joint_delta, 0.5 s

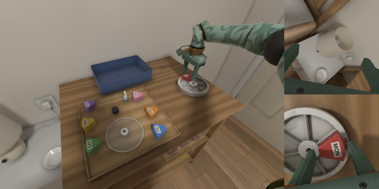R joints 124 52 -125 58 -98 94 -120, 611 -498 855, 0 0 -100, 100 3 0, 56. L joints 65 127 -10 127 -103 85 57, 399 459 1166, 70 29 -66, 65 -63 42, 110. Torso joints 185. Base. Head -25 43. Camera 213 -35 1222, 66 -31 -68, -42 -91 0

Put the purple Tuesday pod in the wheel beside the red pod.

R590537529798382402655500 L500500500500500500500500 B500500500
